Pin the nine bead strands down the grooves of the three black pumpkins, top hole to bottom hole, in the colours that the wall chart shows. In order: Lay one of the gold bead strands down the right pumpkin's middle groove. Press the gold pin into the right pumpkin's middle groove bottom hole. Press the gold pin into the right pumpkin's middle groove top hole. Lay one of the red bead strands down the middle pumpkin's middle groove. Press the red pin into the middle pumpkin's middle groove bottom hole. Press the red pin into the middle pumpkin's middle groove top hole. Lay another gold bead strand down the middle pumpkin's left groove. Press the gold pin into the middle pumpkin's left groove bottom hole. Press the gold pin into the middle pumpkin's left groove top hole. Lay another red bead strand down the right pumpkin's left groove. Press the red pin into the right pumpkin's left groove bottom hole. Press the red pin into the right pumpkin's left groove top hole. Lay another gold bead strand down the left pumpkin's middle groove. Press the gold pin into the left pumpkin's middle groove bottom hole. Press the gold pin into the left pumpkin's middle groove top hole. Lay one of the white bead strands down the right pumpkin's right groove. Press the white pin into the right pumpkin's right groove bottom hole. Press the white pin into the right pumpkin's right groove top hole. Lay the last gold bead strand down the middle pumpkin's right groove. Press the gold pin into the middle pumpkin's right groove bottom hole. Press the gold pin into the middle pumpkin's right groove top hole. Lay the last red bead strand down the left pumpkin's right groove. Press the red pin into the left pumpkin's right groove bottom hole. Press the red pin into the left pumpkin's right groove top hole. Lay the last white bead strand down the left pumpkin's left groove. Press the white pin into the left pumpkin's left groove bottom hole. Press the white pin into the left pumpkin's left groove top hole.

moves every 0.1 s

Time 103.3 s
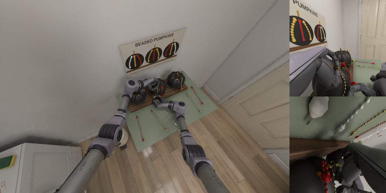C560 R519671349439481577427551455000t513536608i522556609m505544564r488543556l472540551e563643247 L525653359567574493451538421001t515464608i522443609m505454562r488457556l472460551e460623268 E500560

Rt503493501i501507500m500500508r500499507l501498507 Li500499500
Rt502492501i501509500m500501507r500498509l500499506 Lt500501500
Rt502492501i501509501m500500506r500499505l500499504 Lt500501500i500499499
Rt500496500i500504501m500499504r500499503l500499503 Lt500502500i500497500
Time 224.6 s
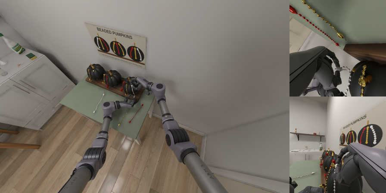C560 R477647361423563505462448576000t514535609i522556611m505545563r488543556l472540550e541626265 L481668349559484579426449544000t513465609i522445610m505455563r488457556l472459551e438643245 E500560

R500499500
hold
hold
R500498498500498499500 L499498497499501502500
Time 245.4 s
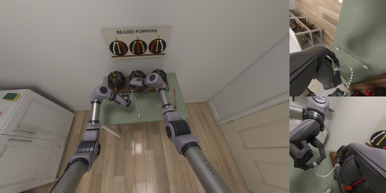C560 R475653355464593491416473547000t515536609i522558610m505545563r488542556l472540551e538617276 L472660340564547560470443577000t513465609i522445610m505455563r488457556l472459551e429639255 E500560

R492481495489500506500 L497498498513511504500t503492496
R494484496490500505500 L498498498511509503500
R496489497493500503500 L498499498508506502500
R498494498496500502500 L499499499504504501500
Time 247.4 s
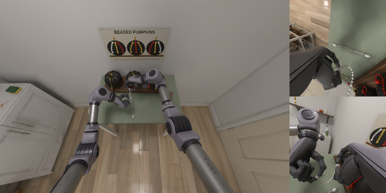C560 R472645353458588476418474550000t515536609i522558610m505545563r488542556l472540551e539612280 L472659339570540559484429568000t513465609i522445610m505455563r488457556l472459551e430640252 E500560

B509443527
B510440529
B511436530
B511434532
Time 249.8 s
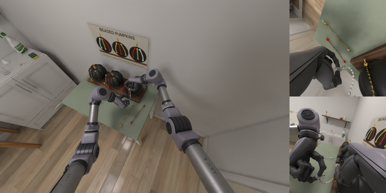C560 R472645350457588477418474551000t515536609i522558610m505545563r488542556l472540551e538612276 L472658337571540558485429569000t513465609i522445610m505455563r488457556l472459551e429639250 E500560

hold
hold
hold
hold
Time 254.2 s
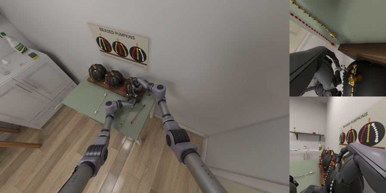C560 R477650362423564507463447577000t515536608i522558610m505545563r488543556l472540550e540627265 L482670352558483580426448543000t513465609i522445610m505455563r488457556l472459551e439642248 E500560

R500503502t502512494i499488493 L499500503t503489495i499510494
Rt503513493i499487492 L499500503t504488494i499512493
R499501501t503515492i499486491 L499500504t504486493i499513492
L499500504t505485493i499514492
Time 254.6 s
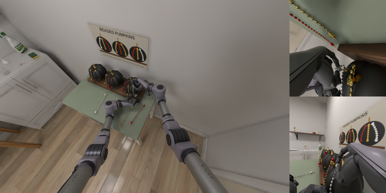C560 R477651362423564507463447577000t515536608i522558610m505545563r488543556l472540550e540626265 L482670353558483580426448543000t513465608i522445610m505455563r488457556l472459551e439641249 E500560

Li499514491
hold
hold
hold
R500499500
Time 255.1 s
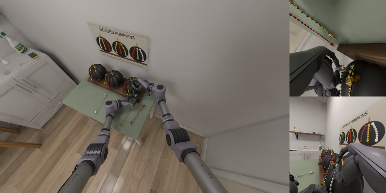C560 R477651362423564507463447577000t515536608i522558610m505545563r488543556l472540550e540626265 L482670353558483580426449543000t513464608i522445610m505455563r488457556l472459551e439641249 E500560

hold
R499498500t502513493i499487492
R499498500t502508496i499491495m500500499
Rt502507497i499493496
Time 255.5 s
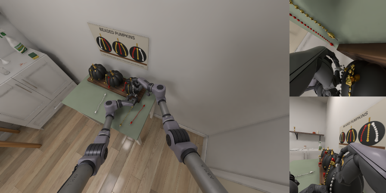C560 R477651362424564507463447577000t514537608i522557610m505545563r488543556l472540550e540627265 L482670353558483580426449543000t513464608i522445610m505455563r488457556l472459551e439641249 E500560

hold
R500498500i499492495
Ri499493496
Ri499492495m500500501
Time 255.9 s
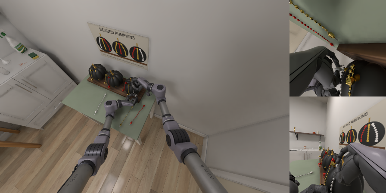C560 R477650362423564507463447577000t514536608i522557610m505545562r488543556l472540550e540627265 L482670353558483580426449543000t513464608i522445610m505455563r488457556l472459551e439641249 E500560

Ri499493496
Rt502503498i500496497m500499503r500499502l500499502 Lt504490495i499509494m500501502r500501502l500501502
Rt501497500i500502499m500498507r500497506l500499504 Lt503500499i500499498m500502507r500503506l500501504
Rt501492500i500507499m500499507r500498506l501497506 Lt503507500i501492500m500500508r500502506l501503507
Rt501492501i501508500m500500506r500497507l500499505 Lt503508500i501491500m500499507r500503507l500501505
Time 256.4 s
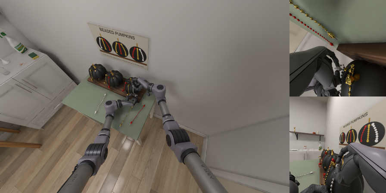C560 R477650362423564507463447576002t515534608i522559609m505543569r489541561l473539554e540627265 L482670353558483580426448543002t514466608i522442609m505457569r489459560l473461555e439641249 E500560

Rt500494500m500500506r500499505l500499505 Lt502508501i501491501m500500506r500501506l500501504
Ri500502500r500500504 Lt500503500i500496500l500501503
Li500499500m500501502l500501502
R500500500501499499500 L500500500500499500500i500501500
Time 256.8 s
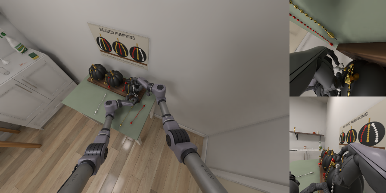C560 R477650362423564507463447577011t515528608i523565610m505543574r489540566l473538559e540627265 L482670353558483580426448543012t516472608i523434609m505457574r489460566l473463560e439641250 E500560

R500499500503499497500 L500500499498497500500t500499500
R501498500505500495500 L501500497496495498500i500501500
R502496499508499491500 L501499494493492496500
R502494498510498488500 L501498492491488495500
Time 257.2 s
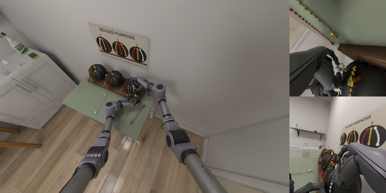C560 R478649362429569511458445572011t515528608i523565610m505543574r489540566l473538559e540628264 L482670352551487585421453540011t516472608i523435609m505457574r489460566l473463560e440644245 E500560

R503494499512498487500 L501497492491487495500
R504494501512498487500 L501497492491487495500
R506493506512498486500 L500497494490487494500
R509493510512499486500 L499497497490487494500
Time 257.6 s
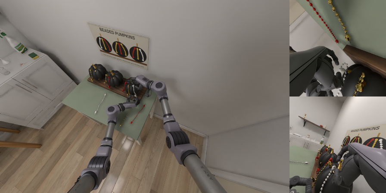C560 R480647363444580523444443560011t515528608i523565610m505543574r489540566l473538559e540629263 L482669350532497595411465529011t516472608i523435609m505457574r489460566l473463560e443649234 E500560

R510493513512499487500 L498496499491487494500
R511495515512498487500 L497496500491487495500
R510503519513498486500 L497497500490486495500
R508511523512498486500 L496496500490486494500
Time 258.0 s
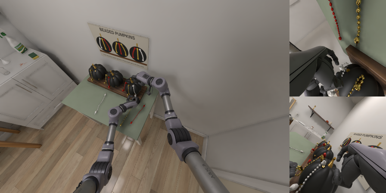C560 R485646371460584538431446548011t515528608i523565610m505543574r489540566l473538559e542625267 L480668350512510599404476514011t516472608i523435609m505457574r489460566l473463560e446651228 E500560

R505516524512498486500 L496496500490487494500
R503517522512499487500 L497495501490488495500
R501512515510499490500 L497496501490487494500
R501506507507499493500 L497498501490486494500
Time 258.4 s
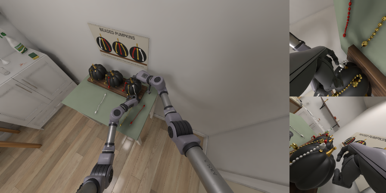C560 R488652380475582551420452537011t515528608i523565610m505543574r489540566l473538559e541617273 L477667350494525597401485497011t516472608i523435609m505457574r489460566l473463560e447651226 E500560

R500502502503500496500 L499500500490487495500
R500502500 L500500500491488495500
R500504500 L500500500493490495500
R500508500 L500500500495493496500
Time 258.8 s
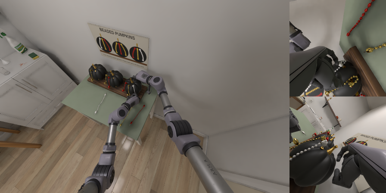C560 R488654381477582553419454536011t515528608i523565610m505543574r489540566l473538559e541617273 L476667350479538590402491481011t516472608i523435609m505457574r489460566l473463560e449651226 E500560

R500508499 L499501502497497498500
R500507498 L499502505
R500506498 L499502506
R501507497i500499501 L499503506
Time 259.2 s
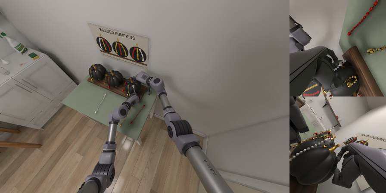C560 R488655381477581554419454535011t515528608i523566609m505543574r489540566l473538559e541617273 L476668351477541588403493479010t516472608i522437608m505457574r489460566l473463560e449651227 E500560

L498503507
L498503508i500497503
Ri500497500 L497503508500499501500
L496503509i500495506
